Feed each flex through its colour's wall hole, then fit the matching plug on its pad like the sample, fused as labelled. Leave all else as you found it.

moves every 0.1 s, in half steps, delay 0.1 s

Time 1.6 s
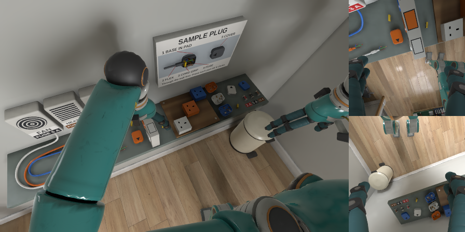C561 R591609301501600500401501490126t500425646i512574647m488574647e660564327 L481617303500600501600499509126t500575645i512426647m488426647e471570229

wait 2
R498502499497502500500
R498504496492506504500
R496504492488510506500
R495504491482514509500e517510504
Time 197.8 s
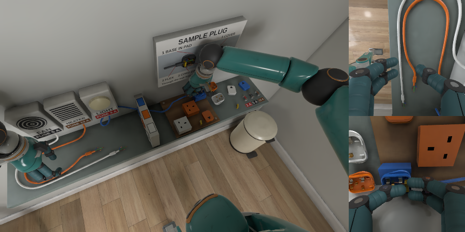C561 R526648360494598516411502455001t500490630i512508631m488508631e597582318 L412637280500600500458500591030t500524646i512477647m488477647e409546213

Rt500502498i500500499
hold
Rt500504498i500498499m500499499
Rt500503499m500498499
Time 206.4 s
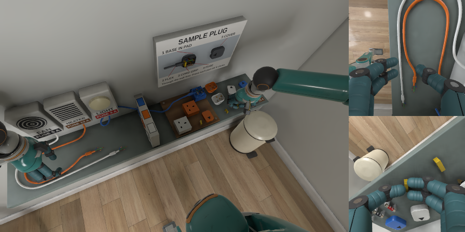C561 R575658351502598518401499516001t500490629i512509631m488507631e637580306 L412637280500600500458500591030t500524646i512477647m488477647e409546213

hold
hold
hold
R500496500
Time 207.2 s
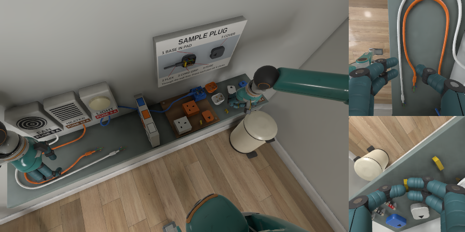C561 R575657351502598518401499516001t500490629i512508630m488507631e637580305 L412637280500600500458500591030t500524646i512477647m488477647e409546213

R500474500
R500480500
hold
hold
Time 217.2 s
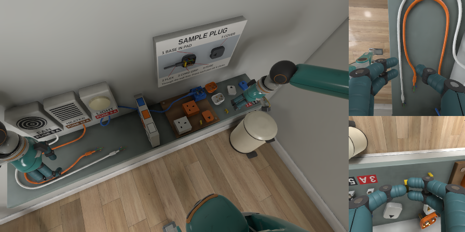C561 R573654349478597509412484456001t500491629i512508631m488508631e644577300 L412637280500600500458500591030t500524646i512477647m488477647e409546213

R500512503500498497500
R501520506t500502499i500497498
R501520506501498498500
R499514504
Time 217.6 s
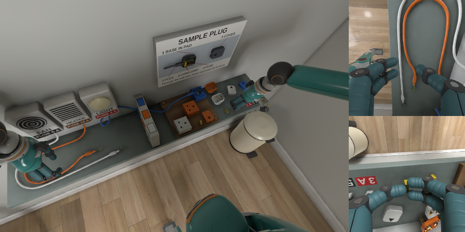C561 R573656349480598508412485455001t500491629i512508631m488508631e643578301 L412637280500600500458500591030t500524646i512477647m488477647e409546213

R499512502500498500500
R500508500
hold
R500502500i500498499
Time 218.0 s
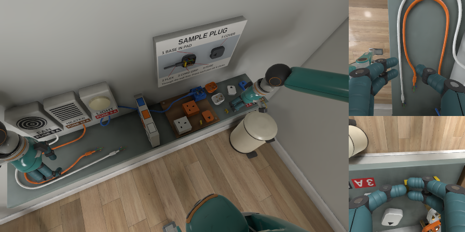C561 R573658350479598508412486454001t500491629i512508631m488508631e643579302 L412637280500600500458500591030t500524646i512477647m488477647e409546213

Rt500501500i500499500m500499500
Rt500499500i500501500m500501500
Rt500497500i500502500m500502500
Rt500496500i500504500m500504500
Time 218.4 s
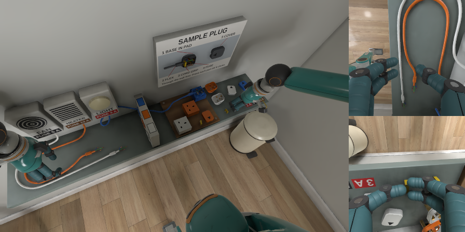C561 R573658350480598509412486454001t500490629i512509631m488508631e643580302 L412637280500600500458500591030t500524646i512477647m488477647e409546213

Rt500495500i500505500m500505500
Rt500495500i500506500m500506500
Ri500504500
hold
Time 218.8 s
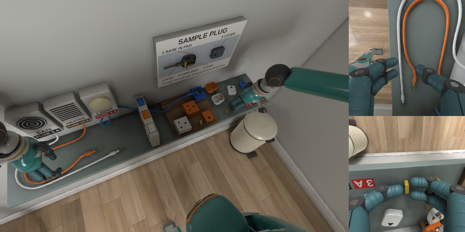C561 R573659350480598508412486454012t500485629i512514631m488514631e643580302 L412637280500600500458500591030t500524646i512477647m488477647e409546213

hold
R500498500
R500490500
R500480500
R500476500
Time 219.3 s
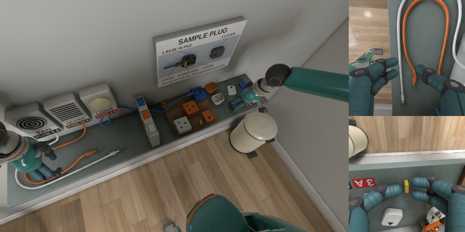C561 R573657350480598509412486454015t500483629i512515631m488515631e643579301 L412637280500600500458500591030t500524646i512477647m488477647e409546213

R495478496500502500500t500501501i500499500m500499500
R474482485500512497500e488488509
R448486472501522496500t500501500
R428488462502528494500
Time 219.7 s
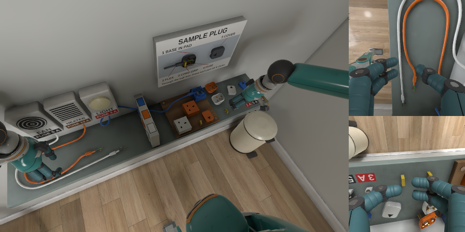C561 R571653348481598509411486457014t500484630i512515631m488515631e642577302 L412637280500600500458500591030t500524646i512477647m488477647e409546213

R427492457501530493500
R424490458501530493500
R424490458501532493500
R424490458501532493500
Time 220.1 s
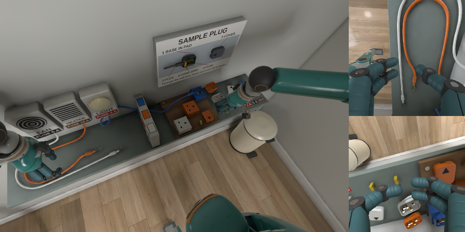C561 R556651339488598513403491477013t500484629i512515631m488515631e633579308 L412637280500600500458500591030t500524646i512477647m488477647e409546213

R425492459499532494500e422506531
R431492461499528494500
R442492467499524494500
R454496474500520497500
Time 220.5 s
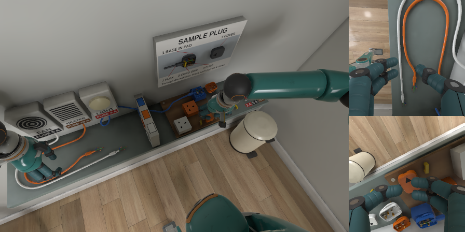C561 R540649331496599515400496499013t500484629i512515631m488515631e617580315 L412637280500600500458500591030t500524646i512477647m488477647e409546213

R466498481500514497500
R481498488500508497500
hold
hold
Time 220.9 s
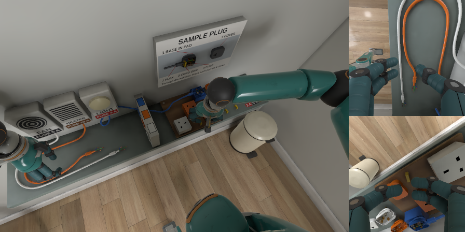C561 R533648326501599515401499511013t500484629i512515631m488515631e607582317 L412637280500600500458500591030t500524646i512477647m488477647e409546213

hold
hold
R500512503500500503500
R499522504
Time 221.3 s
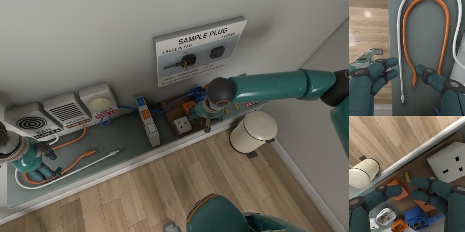C561 R533648326501599515401499511013t500484629i512515631m488515631e607582317 L412637280500600500458500591030t500524646i512477647m488477647e409546213

R499526504498498503500
R498524503
R499522502
R499516502
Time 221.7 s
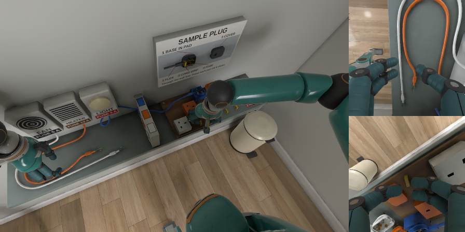C561 R533653327499599514401497510013t500484629i512515631m488515631e608585316 L412637280500600500458500591030t500524646i512477647m488477647e409546213

R499512502
R500510500
hold
hold
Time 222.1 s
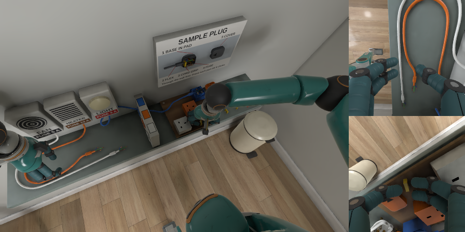C561 R532656327499599514401497510013t500484629i512514631m488515631e607586316 L412637280500600500458500591030t500524646i512477647m488477647e409546213

hold
Rt500504500i500495500m500495500
hold
Rt500504500i500495500m500495500
Rt500504500i500495500m500495500
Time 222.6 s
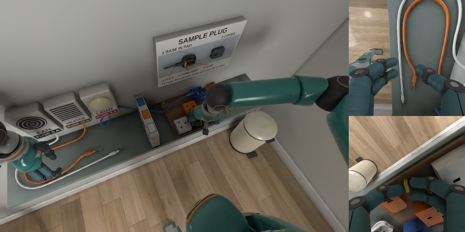C561 R532656327499599514401497510006t500488629i512511631m488511631e607587316 L412637280500600500458500591030t500524646i512477647m488477647e409546213

Ri500495500m500495500
Rt500501500i500495500m500495500
Rt500500499i500499499m500499499
Rt500501498i500499498m500499498
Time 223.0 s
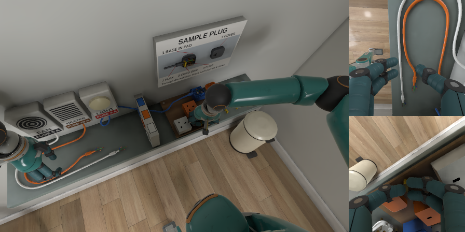C561 R532656327499599514401497510001t500489630i512507632m488507632e607586316 L412637280500600500458500591030t500524646i512477647m488477647e409546213

Rt500504498i500498498m500497498
Rm500497499
hold
hold
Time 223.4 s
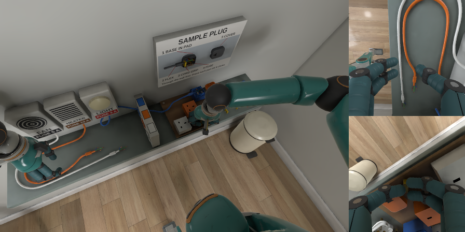C561 R532656327499599514401497510001t500489629i512507631m488508631e607586316 L412637280500600500458500591030t500524646i512477647m488477647e409546213

R500498500
R500496500
R500492500
R500488500
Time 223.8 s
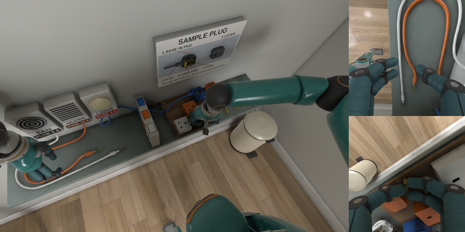C561 R532656327499599514401497510001t500490630i512507631m488508631e607586316 L412637280500600500458500591030t500524646i512477647m488477647e409546213

R500482500
R500478500
R499474502
R499470502
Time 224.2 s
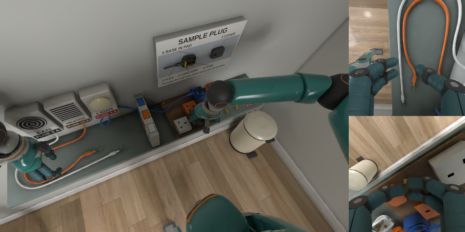C561 R532651327499599514401497510001t500490630i512507631m488508631e608584317 L412637280500600500458500591030t500524646i512477647m488477647e409546213

R500474500
hold
hold
hold
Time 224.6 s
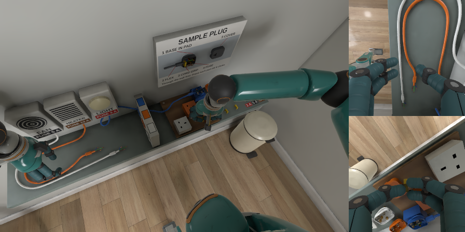C561 R532647327499599514401497510001t500490630i512507631m488508631e608582317 L412637280500600500458500591030t500524646i512477647m488477647e409546213

R496494525502486501500
R493490548503474502500
R491488559504468501500
R491488559504468501500
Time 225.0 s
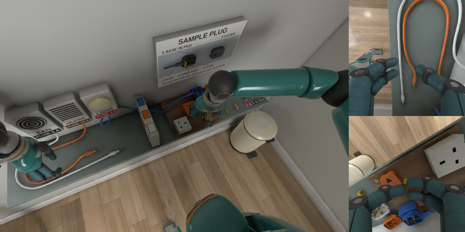C561 R531646332496599515400496500001t500490630i512507631m488508631e608581317 L412637280500600500458500591030t500524646i512477647m488477647e409546213

R491486559503468500500
R491486559503468500500
R490488561504468501500
R490490561504470501500e483492505
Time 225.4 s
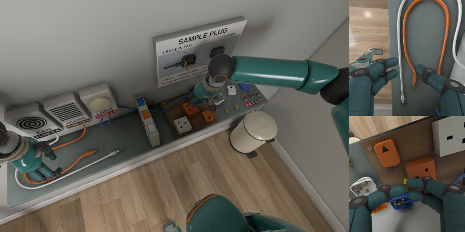C561 R529643345493598516403496477001t500490630i512507631m488508631e606580317 L412637280500600500458500591030t500524646i512477647m488477647e409546213

R486498553502476501500e479496504
R488508541500486500500
R491512531500494500500
R492514519m500497497
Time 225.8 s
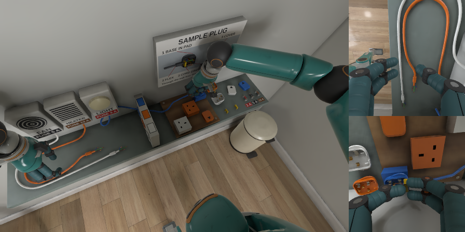C561 R527643357489598516408496460001t500490630i512507631m488508631e602580318 L412637280500600500458500591030t500524646i512477647m488477647e409546213

R497510510
hold
hold
Rt500502499i500498500m500498499
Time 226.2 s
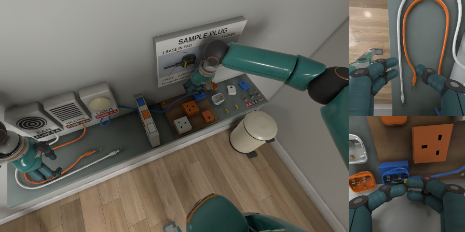C561 R526645360489598516409496459000t500490630i512507631m488507630e600581318 L412637280500600500458500591030t500524646i512477647m488477647e409546213

R500500500501498498500
R500502500502496494500
R500502500503496492500
R500502500505496491500
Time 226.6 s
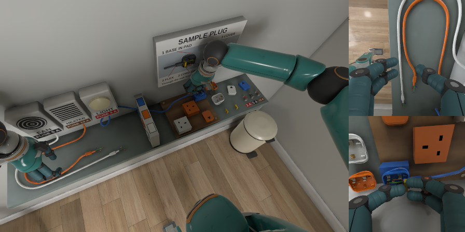C561 R526645360490598516409498458000t500490630i512507631m488507630e599581318 L412637280500600500458500591030t500524646i512477647m488477647e409546213

R500502500506496489500
R500504500505496491500
R500506500502498494500
R500506500501498496500
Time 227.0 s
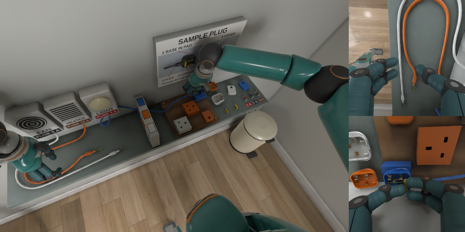C561 R526646360497598520411506455000t500490630i512507631m488507630e596580318 L412637280500600500458500591030t500524646i512477647m488477647e409546213

R500506500
hold
hold
hold
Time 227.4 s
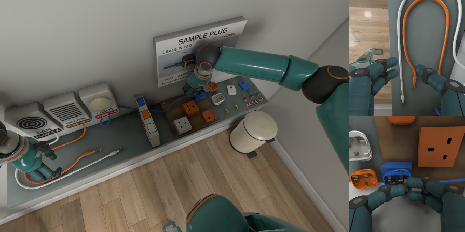C561 R526647360498598520411508455000t500490630i512507631m488507630e595581318 L412637280500600500458500591030t500524646i512477647m488477647e409546213

hold
R497502500
hold
R500502500
R501502498t500503498i500498498m500499500
hold
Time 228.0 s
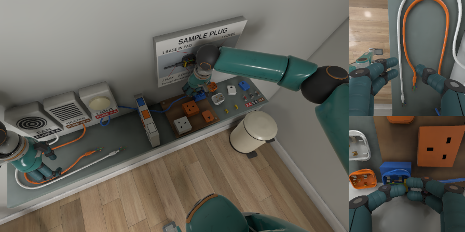C561 R526647360498598520411508455000t500490630i512507631m488507630e595581318 L412637280500600500458500591030t500524646i512477647m488477647e409546213

hold
hold
hold
R500502500t500502499i500498499
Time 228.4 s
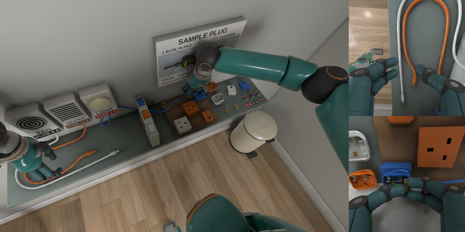C561 R526647360498598520411508455000t500490630i512507631m488507631e595581318 L412637280500600500458500591030t500524646i512477647m488477647e409546213

Rt500501500i500499500m500499500
Rt500499500i500501500m500501500
Rt500498500i500503500m500503500
R500500500t500496500i500504500m500504500
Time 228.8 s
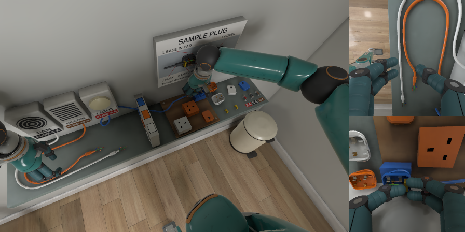C561 R526647360498598520411508455001t500489630i512507631m488507631e595581318 L412637280500600500458500591030t500524646i512477647m488477647e409546213

Rt500495500i500507500m500507500
hold
hold
hold
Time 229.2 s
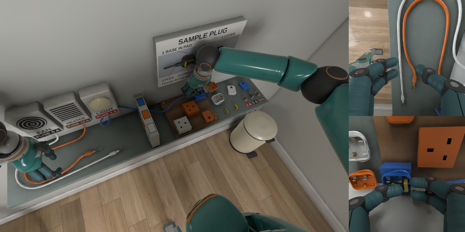C561 R526647360498598520411508455012t500485630i512514631m488514631e595581318 L412637280500600500458500591030t500524646i512477647m488477647e409546213

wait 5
R501490498
R505478491
R517462472
R530452452
